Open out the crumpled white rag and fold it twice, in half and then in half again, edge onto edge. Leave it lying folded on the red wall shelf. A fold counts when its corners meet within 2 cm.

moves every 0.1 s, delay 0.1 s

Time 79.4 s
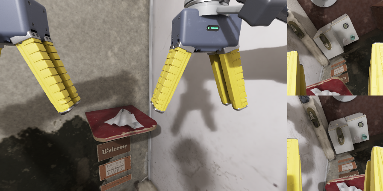C514 R523521310499600500400499491110e603496309 L453520300500600500400500491110e376495283

hold
R498502505501504500500 L499502506501497500500
R496505512501510501491 L499505514501492499491
R492509525502519502500 L497510529502483498500
R489514539504529502487 L496515544504475497486
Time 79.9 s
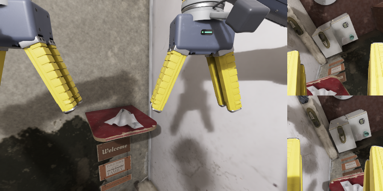C514 R522523313499600501400499501102e602496310 L453521304501600501401501483103e376496284

R485518548506536503500 L494518555505469495500
R483520552506540505491 L494520559505465494491
R483519553506541507500 L494521561504464493500
R483519554506541508491 L495521562504464493491
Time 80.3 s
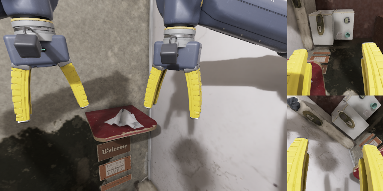C514 R516530333496599509415492552087e598501316 L451529327506599508420510441087e375503290

R483520554505541508500e485523523 L494521562504464492500
R483520554505541509491e484525524 L494521562504465491491
R483520554505541511500 L496521562503465490500
R482520554505540512490 L499521562503465489491e508529526
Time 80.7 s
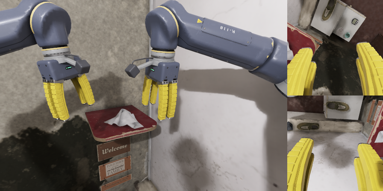C514 R509538356493598519461480590072e592510326 L448538353511598517462520410072e375513299

R483519554504540512500 L502520562502465489500e512530527
R482519554504539513491 L504521563502465488491
R483519553503539514500 L506521562502466488500
R483519553503539515491 L507520562501466487490
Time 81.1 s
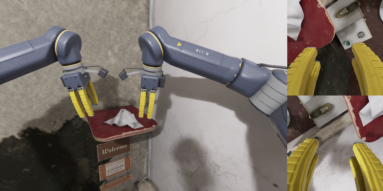C514 R501547379490595528520475595058e584521334 L449546379517595525514523404058e381525311

R483519554503539516500 L507520563500466486500
R483519553503538517489e476534516 L507520563500467485489
R483519552503537518500 L507520561500468485500
R483519550502535518500 L507519558500470485500
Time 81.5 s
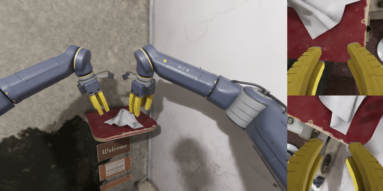C514 R495555401486592537573484567042e574533341 L452555406522592532561513422041e392535321

R487514540502528515500 L505515547500475487500
R491509528502520510500 L504510533501482491500
R495505516502511506500 L502506519501490495500
R497501506501504503500 L502501508501496498500
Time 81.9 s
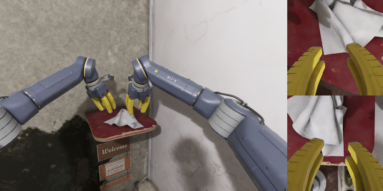C514 R490561416485589543593499536041e564542345 L454561423525589538584501445041e404542328

R500500501501501501500
hold
L500500500501500500485
L503506504500501500500
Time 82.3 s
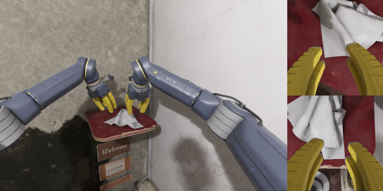C514 R490561417484588544594500534041e563543345 L454561424525588539585500447041e406542329

L506514509500503500460
L511525516500505500460
L514534522500506500466
L512534519501505500500
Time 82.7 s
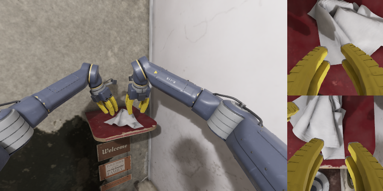C514 R490561417484588544594500534041e563543345 L457568429527589538582500443015e410545331

L507528511e511520506
L501518504
L501512502500500500500
L499506499
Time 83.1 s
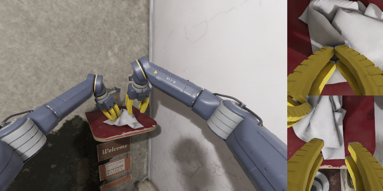C514 R490561417484588544594500534041e563543345 L460579433528588538580500440000e415552333

L496503497
L490503494
L485503491
L482503488
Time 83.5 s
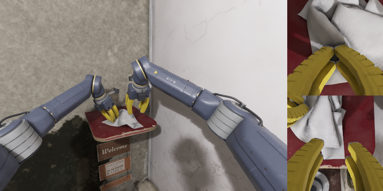C514 R490561417484588544594500534041e563543345 L457579431528588537580500440000e412553333

L482503487
L482503487
L482503488
L482503488
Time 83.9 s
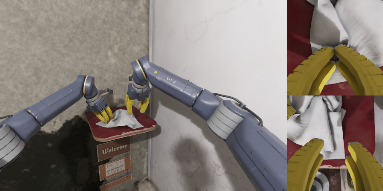C514 R490561417484588544594500534041e563543345 L450579426528588538580500440000e402555330

L482503487
L482503487
L482503488
L482503488
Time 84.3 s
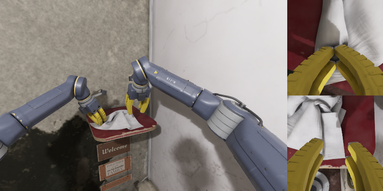C514 R490561417484588544594500534041e563543345 L443579421528588538580500440000e392557326

L482503488
L485502489
L489500493
L494494496499499499500
